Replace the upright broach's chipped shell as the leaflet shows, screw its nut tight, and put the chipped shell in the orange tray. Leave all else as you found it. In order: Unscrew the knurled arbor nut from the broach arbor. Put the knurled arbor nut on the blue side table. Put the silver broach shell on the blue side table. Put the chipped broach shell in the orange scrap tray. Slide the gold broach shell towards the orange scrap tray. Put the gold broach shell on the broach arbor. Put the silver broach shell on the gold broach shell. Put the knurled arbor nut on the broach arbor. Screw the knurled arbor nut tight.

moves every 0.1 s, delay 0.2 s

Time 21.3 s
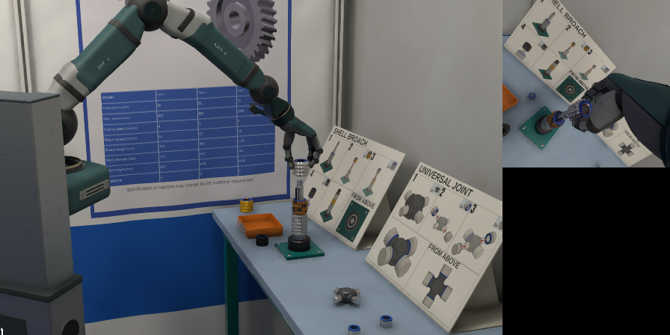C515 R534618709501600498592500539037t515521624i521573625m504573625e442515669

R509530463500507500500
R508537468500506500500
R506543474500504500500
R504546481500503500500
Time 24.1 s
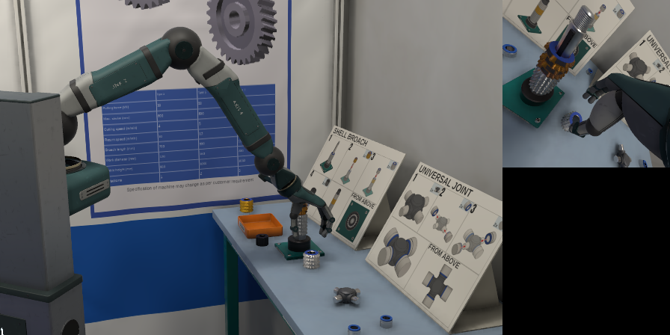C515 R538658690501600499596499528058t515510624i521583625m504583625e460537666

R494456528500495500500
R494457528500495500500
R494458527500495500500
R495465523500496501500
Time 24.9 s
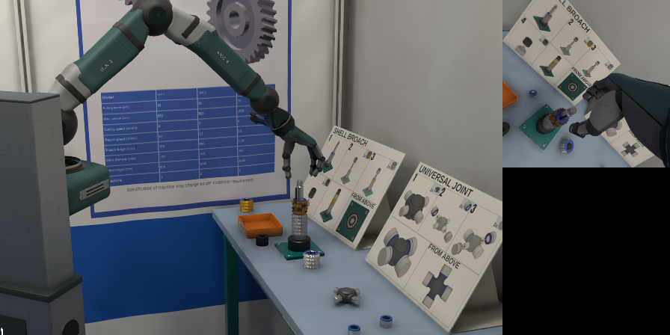C515 R534625711501600498592500540058t515510624i521583625m504583625e444518670

R500529502
R500530500
R500529500t500504500i500496500m500496500
R500527500t500506500m500498500
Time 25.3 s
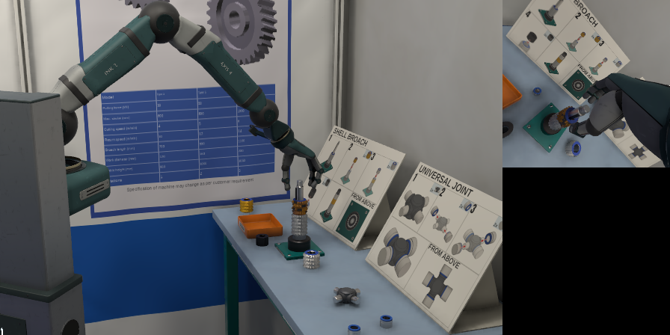C515 R534636712500600498591500541058t515510624i521583625m504583625e448523672

R500522500t500504500m500497500
R499512500t500507500i500496500m500498500
R499504500t500499500i500499500m500500501
Rt500499500m500499500
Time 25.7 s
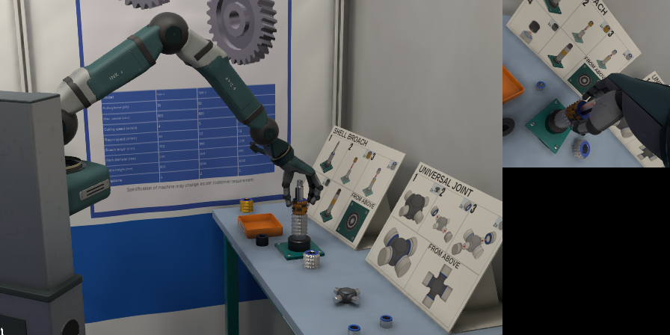C515 R534646712500600498591500541050t515515624i521580625m504580625e452529674

Ri500501500
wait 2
Rt500512500i500489500m500488500
Rt500505500i500497500m500499500
Rt500503500i500497500m500497500
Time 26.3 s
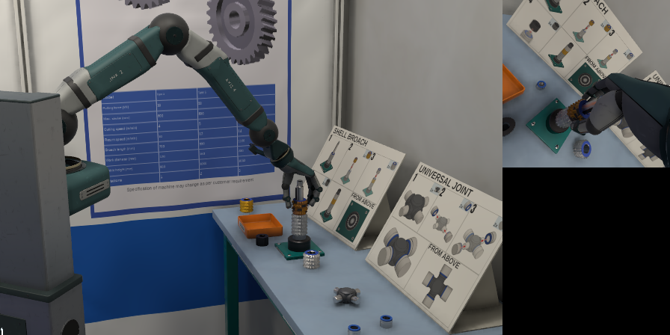C515 R533647712501600499591500541049t515515624i521579625m504579625e453530674

Rt500505499i499496499m500498499
Rt501513498i499490499m500494499
Rt502521495i499486497m500492498
R500494500t502522495i500486497
R500483500i500485496m500493498
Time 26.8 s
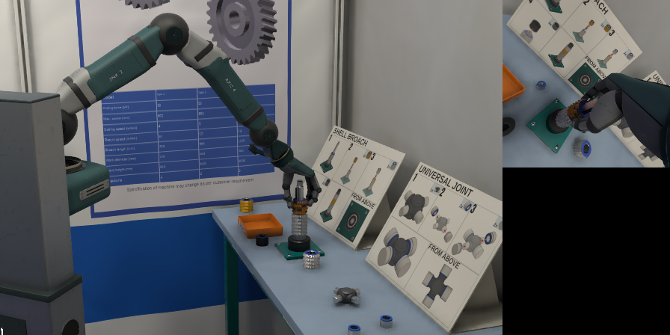C515 R533647712501600499591500541038t515520625i521573625m504573625e453530674

R500473500
R500468500i499486497
R500469500t501522495
R500470500
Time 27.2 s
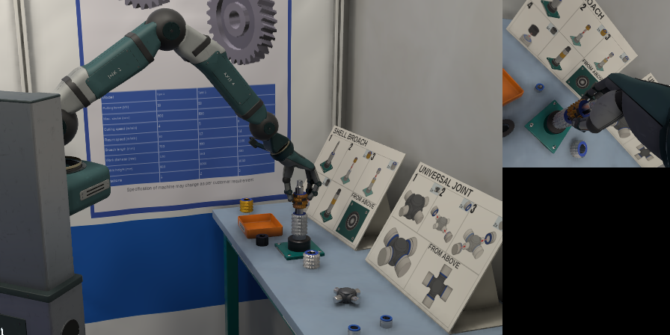C515 R534640712501600499591500541037t515520625i522572625m504572625e450526673

R500469500
R500468500
R498472504500499500500
R493480510500498500500
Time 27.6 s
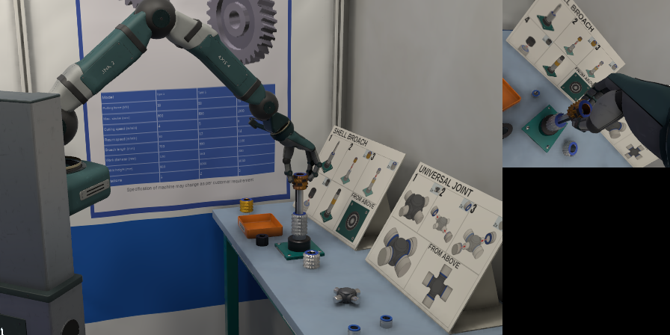C515 R534627712501600499591500541037t515520625i521572625m503572625e445519671

R487492518500496500500
R481504528500494500500
R477513535500493500500
R474516539500492500500
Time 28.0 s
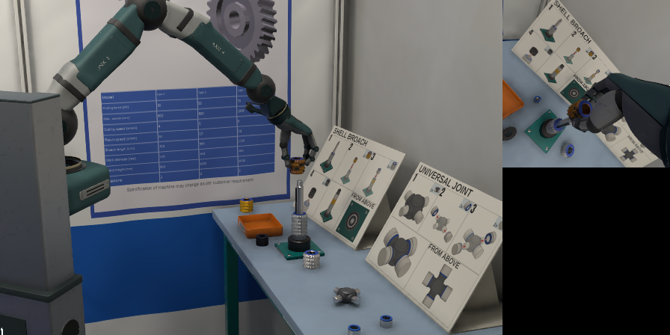C515 R531619717501600499590500544037t515520625i521572625m503572625e440515671

R473519540500491500500
R473522539500491500500
R474526538500492500500
R476531535500493500500
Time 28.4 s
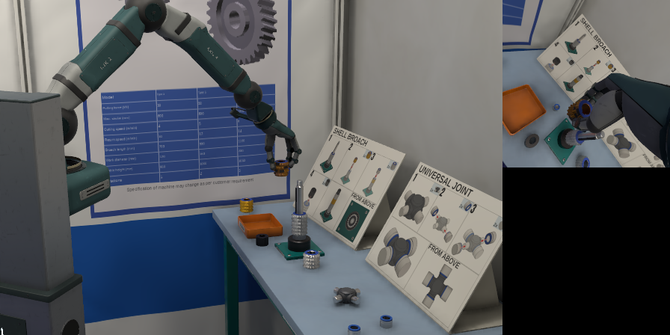C515 R520626733501600498584500554037t515520625i521572625m503572625e439517679

R479537530500494500500
R483542525501495500500
R488543518501497500500
R492541511500498500500
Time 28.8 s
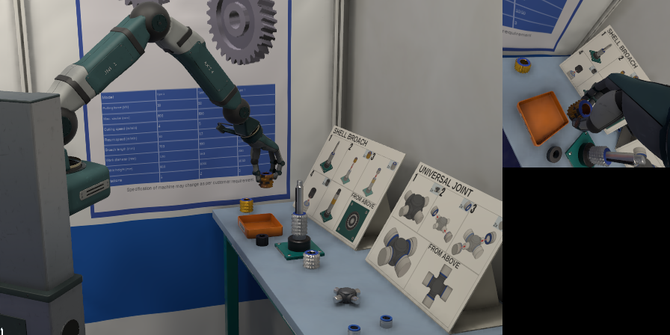C515 R510640747501600498577500564037t515520625i521572625m503572625e440525689

R495534506
R497524503
R499513501
R500505500
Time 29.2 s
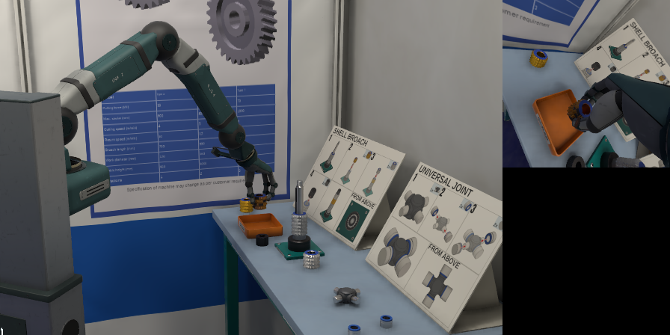C515 R506658753501600498575501567037t515520625i521572625m503572625e444537696

hold
hold
R499508500
R500517500
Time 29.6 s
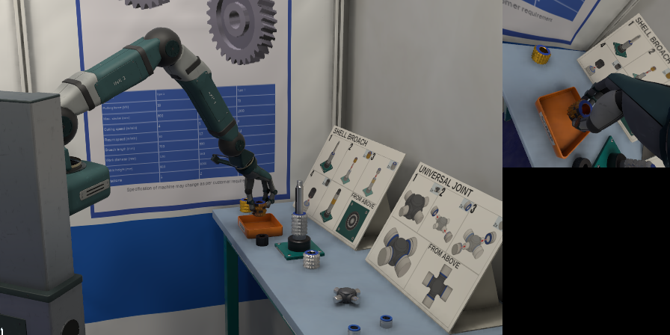C515 R506662753501600499575500566037t515520625i521572625m503572625e445540697

R500520500500500500500
R500518500
R499516499
R500513499
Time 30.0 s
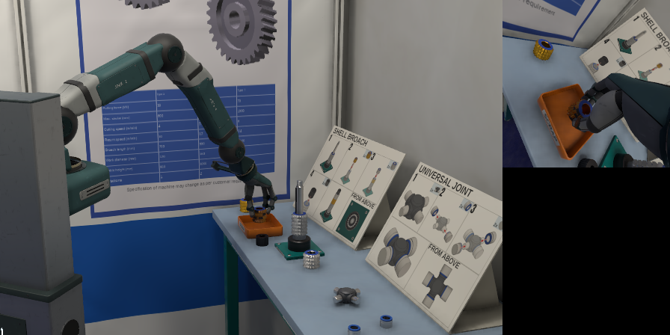C515 R506668754501600499575500566037t515520625i521572625m503572625e447544698

R500507500
R500501500
hold
hold
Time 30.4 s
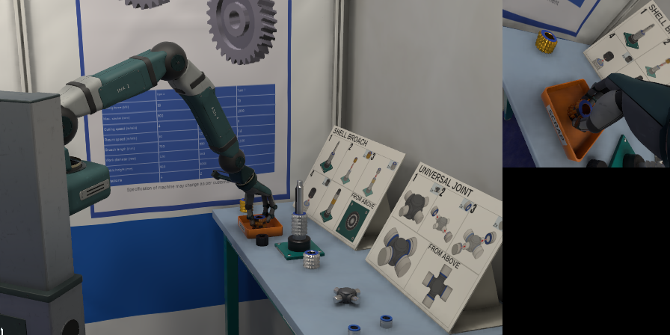C515 R506674753501600499575500566037t515520625i521572625m503572625e448549699

R500500500t501517497i499489498m501495499
R500500500501500499500t500506499i500496499m500498499
R500499500t500499500i500501500m500501500
R500497500t500497500i500503500m500503500
R499490502499499500500t500495500i500505500m500505500
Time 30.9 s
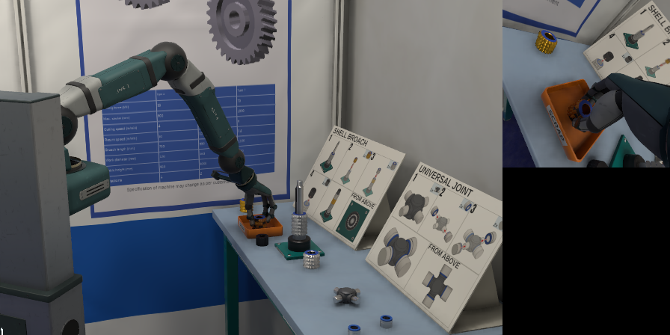C515 R506674753501600499575499566038t515520625i521573626m504572625e448549699

R498482507499498501500t500490500i500511500m500511500
R495481521499496500500t501492500i500508500m500508500
R491484535499493499500t501496500
R489489543499492499500
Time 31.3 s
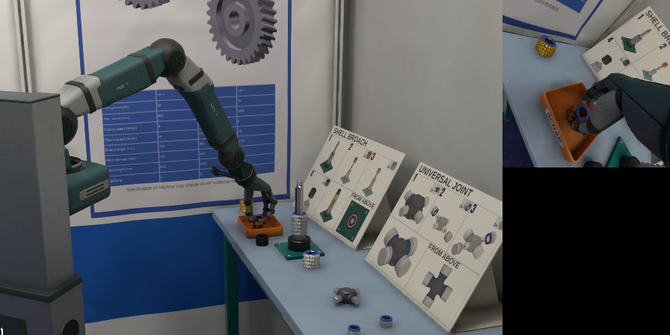C515 R506669755501600499574500567050t514514625i521579626m504579625e447546699

R488491547499491499500
R487493548499491499500
R487493549499492499500
R488494546500492499500
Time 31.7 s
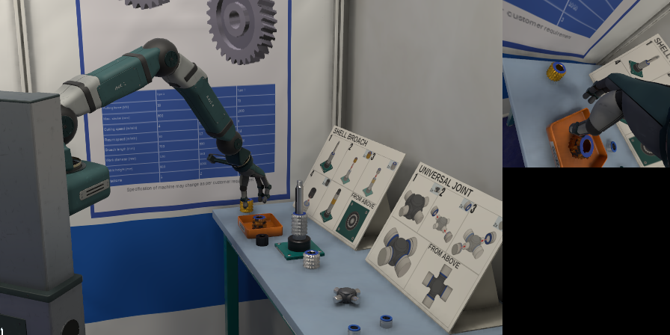C515 R502664772503600497565500576058t515510625i521584626m504583625e442548705

R489495541500493499500
R491497533500495499500
R493498524500496499500
R496498513
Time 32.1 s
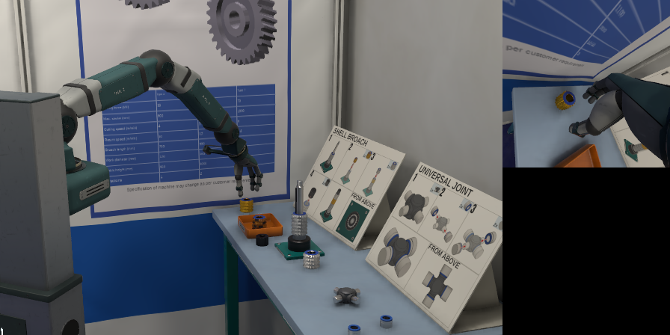C515 R497661792504600496555501583058t515510625i521584626m504583625e438556712

hold
hold
hold
hold
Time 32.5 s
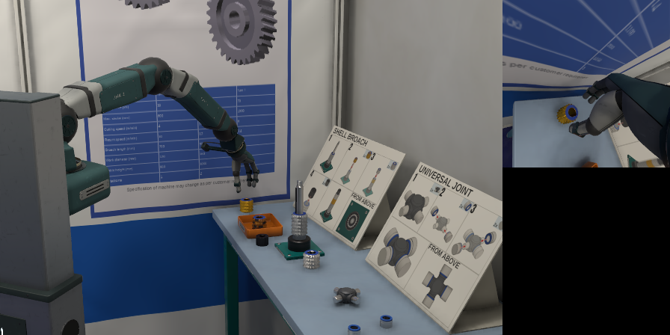C515 R495661799505600496552501585058t515510625i521584626m504583625e437560714

R502509502501502501500
R504519504502505503500
R504526504502505503500
R503527502502504502500t500505500i500495500m501495500
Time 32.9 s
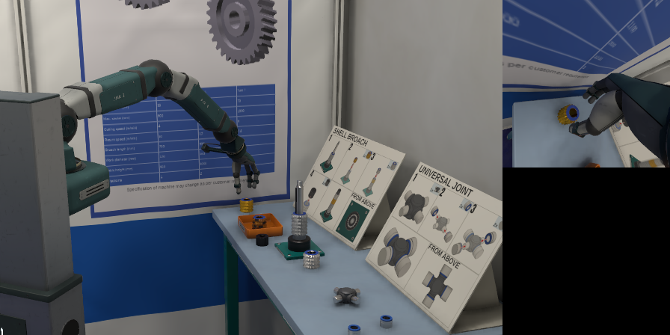C515 R496663799504600497554500584058t515510625i521584626m504583625e437562714

R501521501
R500514500t500501500i500499500m500499500
R500508500t500505500i500498500m500499500
Rt500502500
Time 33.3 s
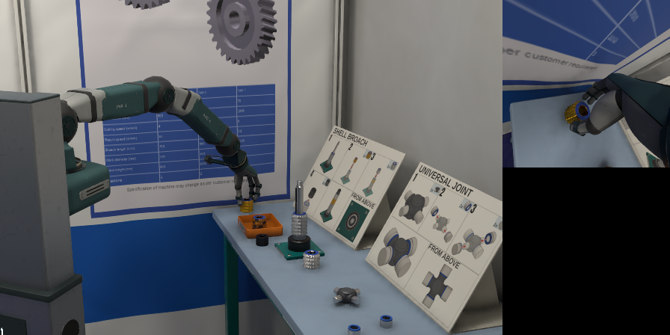C515 R497673800501600499558500581051t515514625i521579626m504579625e438573715

Rt500504500i500496500m500498500
Rt500508498i500493499m500496499
Rt500512498i500491499m500495499
Rt500511498m500495499
